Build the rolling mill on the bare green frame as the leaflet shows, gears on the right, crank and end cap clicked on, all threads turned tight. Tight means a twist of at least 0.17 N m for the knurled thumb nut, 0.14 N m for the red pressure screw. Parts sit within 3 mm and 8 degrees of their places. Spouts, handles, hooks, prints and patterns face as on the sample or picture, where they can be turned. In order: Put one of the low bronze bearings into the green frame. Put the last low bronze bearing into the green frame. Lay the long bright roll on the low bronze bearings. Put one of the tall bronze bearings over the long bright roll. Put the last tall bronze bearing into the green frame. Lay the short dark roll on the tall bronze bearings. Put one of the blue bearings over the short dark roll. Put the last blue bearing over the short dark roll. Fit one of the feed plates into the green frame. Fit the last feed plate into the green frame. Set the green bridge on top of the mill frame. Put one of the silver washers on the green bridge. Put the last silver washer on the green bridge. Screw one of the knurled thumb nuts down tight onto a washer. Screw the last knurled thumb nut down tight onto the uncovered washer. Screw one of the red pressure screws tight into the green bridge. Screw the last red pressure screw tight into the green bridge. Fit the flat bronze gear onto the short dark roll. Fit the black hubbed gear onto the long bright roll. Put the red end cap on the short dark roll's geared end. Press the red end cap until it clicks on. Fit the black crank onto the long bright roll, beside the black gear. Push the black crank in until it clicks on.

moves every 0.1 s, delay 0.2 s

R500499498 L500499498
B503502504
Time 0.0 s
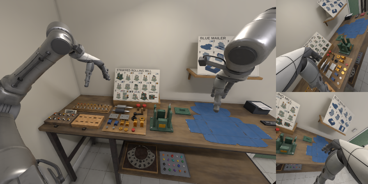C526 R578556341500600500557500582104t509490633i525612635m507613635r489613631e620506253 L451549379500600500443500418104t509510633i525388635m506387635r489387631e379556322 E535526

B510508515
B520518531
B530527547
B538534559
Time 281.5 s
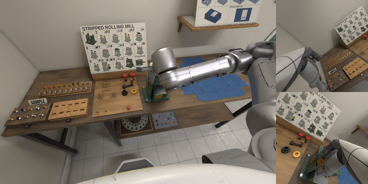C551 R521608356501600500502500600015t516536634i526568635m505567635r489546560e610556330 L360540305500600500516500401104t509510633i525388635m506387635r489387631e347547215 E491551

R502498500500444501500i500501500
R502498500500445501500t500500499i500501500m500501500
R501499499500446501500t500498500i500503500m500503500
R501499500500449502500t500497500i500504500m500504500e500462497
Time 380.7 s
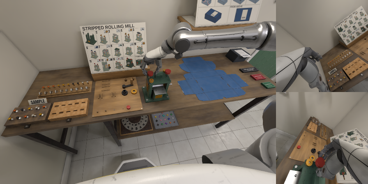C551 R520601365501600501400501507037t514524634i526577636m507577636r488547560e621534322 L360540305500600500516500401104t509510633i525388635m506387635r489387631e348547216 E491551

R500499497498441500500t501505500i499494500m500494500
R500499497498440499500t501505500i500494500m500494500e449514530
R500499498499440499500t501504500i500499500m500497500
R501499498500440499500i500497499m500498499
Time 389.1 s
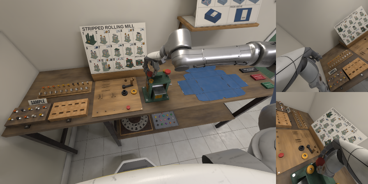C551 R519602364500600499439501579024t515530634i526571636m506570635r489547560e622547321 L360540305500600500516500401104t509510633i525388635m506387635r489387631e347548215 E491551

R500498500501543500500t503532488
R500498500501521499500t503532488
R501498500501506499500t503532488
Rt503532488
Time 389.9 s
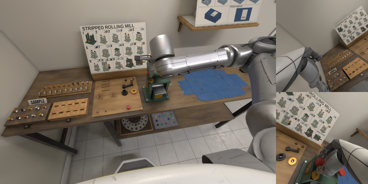C551 R520602364501600499502501600025t515530634i526571636m506570635r489547560e608553332 L360540305500600500516500401104t509510633i525388635m506387635r489387631e347547216 E491551

R501499499500445501500i500501500
R501499499501445501500t500501500i500501500m500501500
R501499499500446501500t500499500i500502500m500502500
R502499500500449501500t499495499i500505499m500506499r500499502
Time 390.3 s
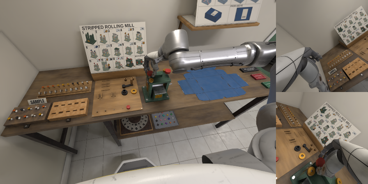C551 R519601364501600499437501578029t515527635i526573636m506572635r489547560e620548323 L360539305500600500516500401104t509510633i525388635m506387635r489387631e347547216 E491551

R501499500499451501500m501506499r500498505
R501499500499451501500t500497500m501503500r500497507
R500498499499448500500t500501500r500498507
R500498497499454501500t501504500i500498500m501498500r500499506
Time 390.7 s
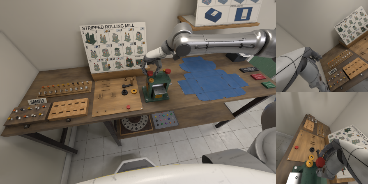C551 R520601365501600500401501517039t514523634i526577635m506578635r489545564e622540321 L360539305500600500516500401104t509510633i525388635m506387635r489387631e347547216 E491551

Rt501506500i500496500m500495500r500500504
R501499497499496500500
R502499497499506499500t500501500i500496500m500496500
R501499498500509499500t500499500i500497500m500495500
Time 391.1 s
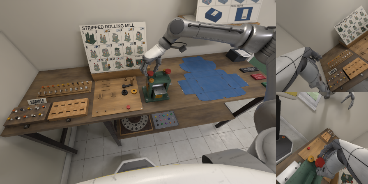C551 R519601364499600500405500469032t515527634i526575635m507575635r489543571e615543327 L360539305500600500516500401104t509510633i525388635m506387635r489387631e348547215 E491551

R501500499500514500500i500496500e506493495
R501500499500518500500t500506499i499499500m500498499
R502500499500520500500t502525493i498491498m500491496r500500498
R502500499500520500500t505541484i497483494m499483492r500500497
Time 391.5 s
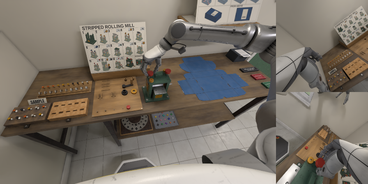C551 R519601364500600500401500485029t514525634i526571635m507571636r489543571e617542326 L360539305500600500516500401104t509510633i525388635m506387635r489387631e347547215 E491551

R501499499500519500500t506546478i497478491m499479489r500500497
R501499499500519500500t505544479m499479490r500500497
R500499498501520500500t505544479i497476491m499478490r500500497
R500499498501520501500t505542481i497478492m499479491r500500497
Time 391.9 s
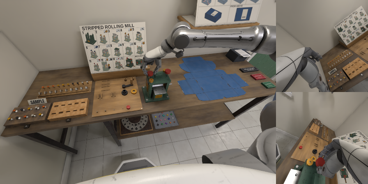C551 R519601364501600500401501512024t515530634i526571635m507570634r489543568e620539322 L360539305500600500516500401104t509510633i525388635m506387635r489387631e347547215 E491551

R500499498501520501500t504539483i497480493m499481492r500500497
R500499498500519500500t503534487i497484495m500485494r500501497
R500499499500519500500t502528490i497487496m500487495r500501497
R500499499500520500500t501523493i498489497m500489496
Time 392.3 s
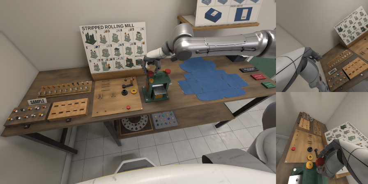C551 R519601364500600500408500540024t515530634i526571635m506570635r489544564e623539320 L360539305500600500516500401104t509510633i525388635m506387635r489387631e347547215 E491551

R500499498500520500500t501520494i498491498m499491497r500501498
R500499499500518500500t500513497i499494499m500494498r500501499e498505503
R500499499501513500500t500502500i500499500m500499500r500500501
R500499499501501500500t500501500i500500499m501500500
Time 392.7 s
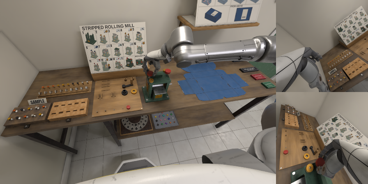C551 R519601364500600500422500563026t515529634i526571635m506570635r489545561e624542320 L360539305500600500516500401104t509510633i525388635m506387635r489387631e347547215 E491551

R501500498500478500500t500501500i500501500m500501500
R502500499499459499500t500501500i500501500
R502500500500452500500t500500499i500501500m500500499
R501499500500451500500t500497499i500504500m500503499
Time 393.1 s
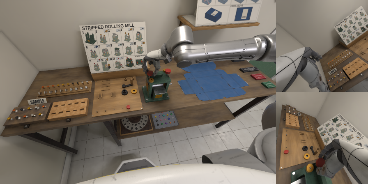C551 R519601364501600500415500553029t515527635i526572635m507573636r489545562e623541320 L360539305500600500516500401104t509510633i525388635m506387635r489387631e347547216 E491551

R500499499499449500500t499494499i500507499m500506499r500499504
R500498498499451501500t500502500i500501500m500501500r500499509
R500498498499470501500i500501500m500501500r500499508
R501498498499492500500i500502501m500501501
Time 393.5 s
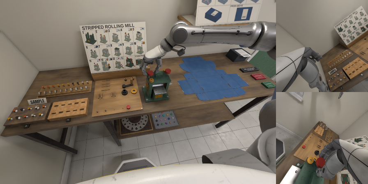C551 R519601365501600501401501486038t514523634i526578635m507577635r489544565e619538324 L360539305500600500516500401104t509510633i525388635m506387635r489387631e347547216 E491551

R501498498500504499500t500501500i499500500m500500501
R502499498500508500500t501518495i499491498m500491497r500500498
R501500499500512500500t504535487i498481495m499482493r500500497
R501500499500517500500t506545479i498478493m499479491r500500497
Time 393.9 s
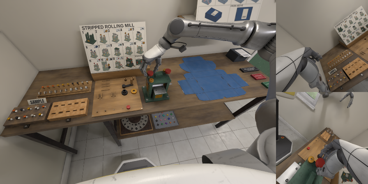C551 R519601364500600500404500473034t515527634i525578635m507576636r489543571e615540327 L360539304500600500516500401104t509510633i525388635m506387635r489387631e347547215 E491551

R500499499500520500500t505543480r500500497e508490493
R500499498500520500500t505544479i497480494m499480492r500500497
R500499498500520500500t505543479r500500497
R500500499500520500500t505544478r500500497
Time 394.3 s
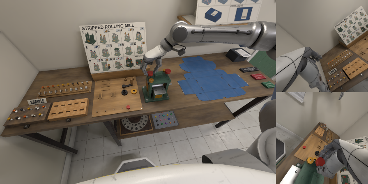C551 R520601364500600500400500496024t515531633i526572634m507571634r489543567e618538324 L360539305500600500516500401104t509510633i525388635m506387635r489387631e347547215 E491551

R500500499500521500500t505543479i497481493m500481491r500501497
R500500499501521500500t505540482i497483494m500483493r500501497
R500500499501521501500t504538484i497484495m500484494
R500500499500521501500t504536485i497486495m499485494r500501498
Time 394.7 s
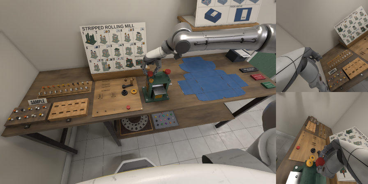C551 R520602365501600500403501523024t515530633i526571635m507571634r489544563e621536321 L360540305500600500516500401104t509510633i525388635m506387635r489387631e347547215 E491551

R500500500500521500500t503533487i498488496m499486494
R500500499500521500500t503531488i498489496m498487494r500501499
R500500498500521500500t503530489i498489497m499488495r499502499e498507502
R499500498501520500500t503531488i497488496
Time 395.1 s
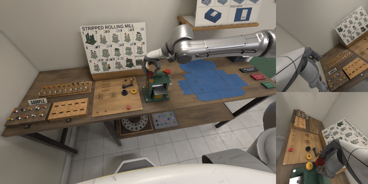C551 R520601365500600500413501549025t515530634i526571634m507571634r489545561e623538320 L360540305500600500516500401104t509510633i525388635m506387635r489387631e347547215 E491551

R499500499501514500500t504536485i497485496m500485494
R500500500t504539483i497484495m499483493
Rt505541481i497483494m499482492
Rt505540482
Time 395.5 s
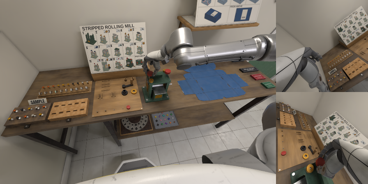C551 R520601364500600500425500566025t515530633i526571634m507571634r488547560e623540320 L360539305500600500516500401104t509510633i525388635m506387635r489387631e347547216 E491551

R500499499500500500500t505539483m500484493
Rt505539482
Rt505539482
Rt505539482
Rt504534486i497486495m499486494
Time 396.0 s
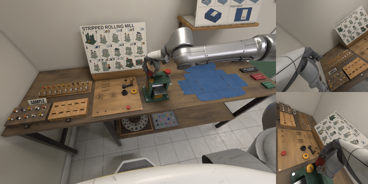C551 R520601364500600500425500566024t515531633i527571634m506571634r488547560e623540320 L360539305500600500516500401104t509510633i525388635m506387635r489387631e347547215 E491551

Rt501515496i498494498m500494498
Rt500499500i500500501m501500500
Ri500501500m501500500
Rm500501500
Rt500501500i500501500
Rt500499500i500502500m500502500
Rt499495499i500506500m500506500r500499502
Rt499494499i499505500m500507500r500499505
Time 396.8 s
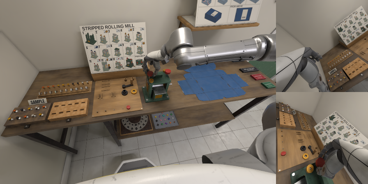C551 R520601364500600500425500566030t515527634i527573635m507573635r488547560e623540320 L360539305500600500516500401104t509510633i525388635m506387635r489387631e347547215 E491551

Rt499496500m500504500r500499506
Rt500499501i499500501m500500501r501499506
Rr501499505
Rr500498504
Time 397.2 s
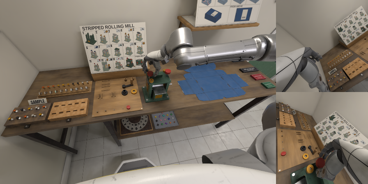C551 R520601364500600500425500566041t514522633i526579635m507580635r489546566e623540320 L360539305500600500516500401104t509510633i525388635m506387635r489387631e347547215 E491551

Rr500498503
Rr500499502
hold
Ri500501500
R501499499500501500500
hold
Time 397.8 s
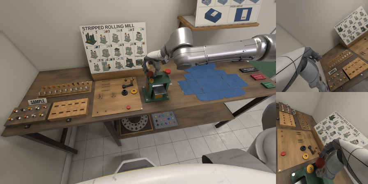C551 R520601364500600500425500566039t514523634i526578636m507578635r489543571e623540320 L360539305500600500516500401104t509510633i525388635m506387635r489387631e347547215 E491551

R500499499m500501500
R500493499t499497500i500503500m500504500
R501484500
R502470499
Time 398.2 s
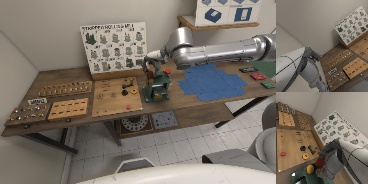C551 R519601364500600500426500567040t514522634i526579636m507579636r489543571e623540320 L360539305500600500516500401104t509510633i525388635m506387635r489387631e347547215 E491551

R501458499
R498454499500503500500
R493458500500507500500
R487483501500512500500
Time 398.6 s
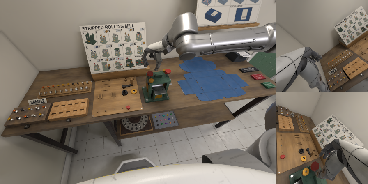C551 R519591364500600500426500567046t514520634i526582636m507582636r489543571e623534319 L360539305500600500516500401104t509510633i525388635m506387635r489387631e347547215 E491551

R482511503500516500500e478507520
R480534504500519500500
R480542504500520500500
R480547502501520500500
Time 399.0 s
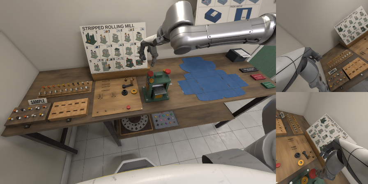C551 R513585366500600500440500580046t514520634i526582636m507582636r489543571e618530324 L360539305500600500516500401104t509510633i525388635m506387635r489387631e347547216 E491551

R480550502501520500500
R479551502501520500500
R479551502501520500500e462542518
R481552502501518500500e462539514
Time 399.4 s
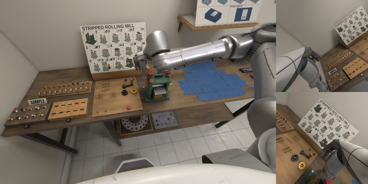C551 R505604367500600500464500593046t514520634i526582636m507582636r489543571e605544333 L360539305500600500516500401104t509510633i525388635m506387635r489387631e347547215 E491551

R484554502500516500500
R488553501500512500500
R492550500501509500500
R497539499501505500500e487527498
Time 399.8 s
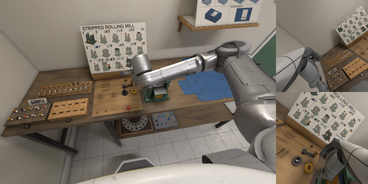C551 R497625368501600499488501599046t513520634i526582636m507582636r489543571e591560339 L360540305500600500516500401104t509510633i525388635m506387635r489387631e348547215 E491551

R500527499e493516498
R501513499
R501505499
hold
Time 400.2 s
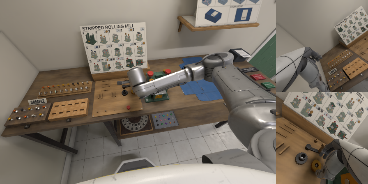C551 R495640369501600500495500600046t513520634i526582636m507582636r489543571e585572339 L360540305500600500516500401104t509510633i525388635m506387635r489387631e348547215 E491551

hold
R501504500
R501509500
R502511500
R502510499
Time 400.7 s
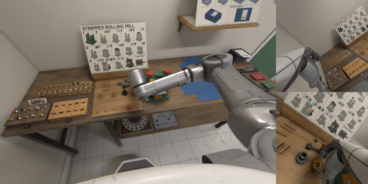C551 R495641369501600500494500600046t513520634i526582636m507582636r489543571e585573339 L360540305500600500516500401104t509510633i525388635m506387635r489387631e348547215 E491551

R501509499
R500507499
hold
R501501499500500501500
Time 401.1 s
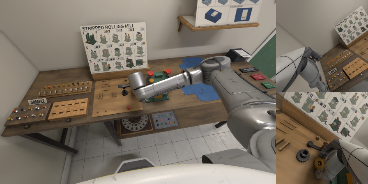C551 R495646369501600500494500600046t513520634i526582636m507582636r489543571e584576338 L360540305500600500516500401104t509510633i525388635m506387635r489387631e348547215 E491551

hold
Rt501504500i500496500m500496500
Rt501506500i500494500m500495500
R501499499i500494500m500495500
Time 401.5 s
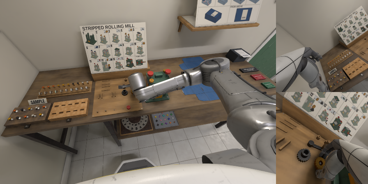C551 R495647369500600500494500600046t513520634i526582636m507582635r489543571e585577337 L360540305500600500516500401104t509510633i525388635m506387635r489387631e348547215 E491551

Rt500501500i500494500m500495500
Rt500499500i500499500m500498500
Rt501508499i499496499m500497499r500500499
Rt502517497i499493498m500495498r500500497
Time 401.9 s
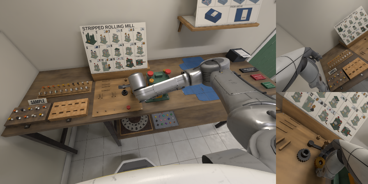C551 R495647369500600500494500600038t514523634i526576636m507577636r489543571e585577337 L360540305500600500516500401104t509510633i525388635m506387635r489387631e348547215 E491551

Rt502523495i499490498m500492497
Rt502521495r500500497
Rt502521495i498488498m499490497r500500497
Rt502521495i498488497r500500497
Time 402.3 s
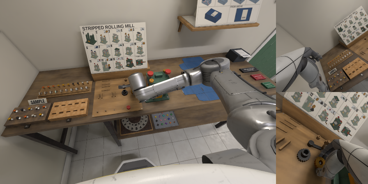C551 R495647369500600500494500600035t514524634i526576636m507576635r489543569e585577337 L360540305500600500516500401104t509510633i525388635m506387635r489387631e348547215 E491551

Rt502521495r500500497
Rt502521495r500501497
R501495499t502521494r500501497
R501487499t502521494r500501497
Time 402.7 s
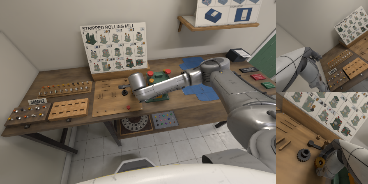C551 R495647369500600500494500600034t514525634i526575636m506575635r489544565e585577337 L360540305500600500516500401104t509510633i525388635m506387635r489387631e348547215 E491551

R501474500t502521494m500491497r500501498e500483505
R501461500t501521494e501474507
R502450499t501521495r500502499e502468507
R502443500t501521495e504465506
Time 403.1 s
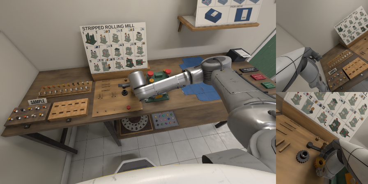C551 R495642369500600500494500600034t514525634i526575636m506575635r489545561e585574338 L360540305500600500516500401104t509510633i525388635m506387635r489387631e348547215 E491551

R508442503498501504500t501521495e514466501
R516445509496502509500t501521495e529470494
R525454515495503514500t501521495e540476487
R530466518494503517500t501521495
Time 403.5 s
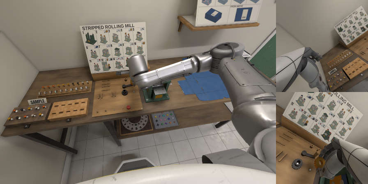C551 R496621369498600499495500600034t514525634i526575636m506575635r489547560e589561340 L360539305500600500516500401104t509510633i525388635m506387635r489387631e348547215 E491551

R533478519493504518500t501521494
R533486520493504519500t501521494
R533491519493504519500t501521495
R533493517493504519500t501521495
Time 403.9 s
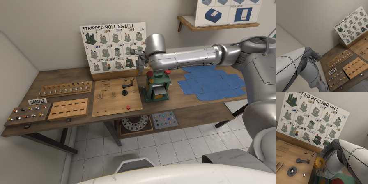C551 R506606376476597492498508600034t514525634i526575636m506575635r489547560e606554333 L360539305500600500516500401104t509510633i525388635m506387635r489387631e347547215 E491551

R534494514493504519500t501521495
R534495512493504519500t501521495
R534496509493504519500t501521495
R534496505494504519500t501521495e525494475
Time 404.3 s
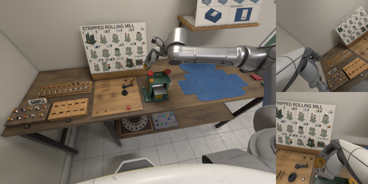C551 R518603383451586484500518598034t514525634i526575636m506575635r489547560e622554322 L360540305500600500516500401104t509510633i525388635m506387635r489387631e347547215 E491551

R535495502494504519500t501521495
R535495498493504519500t501521495
R535495496493503519500t501521495
R536497492493503519500t500521495
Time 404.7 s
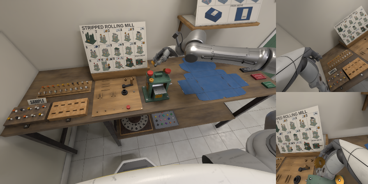C551 R530599386429568480499528596034t514525634i526575636m506575635r489547560e633551310 L360539305500600500516500401104t509510633i525388635m506387635r489387631e347547216 E491551

R536497489493504519500t500521495
R536497486493504518500t500521495
R535498484492503518500t500521494
R535500483492503519500t500521494
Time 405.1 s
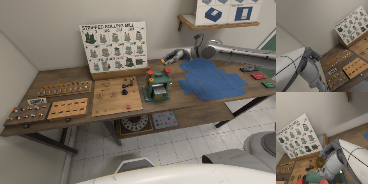C551 R544597383413544479495536593034t514525634i526575636m506575635r489547560e641549299 L360538305500600500516500401104t509510633i525388635m506387635r489387631e347546216 E491551

R535506483493503519500t500521494
R534514483493503519500t500521495e509540472
R529527485494502517500t500521495e504554474
R520543489495501512500t500521495e495568479
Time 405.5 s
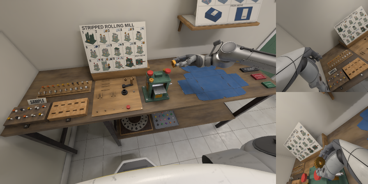C551 R558596377404518481491543590034t514525634i526575636m506575635r489547560e647555287 L360538305500600500516500401104t509510633i525388635m506387635r489387631e347546216 E491551

R507552493497500507500t500521495e489565487
R495550495t500521495e486550496
R486536496t500521495
R481517495t500521495
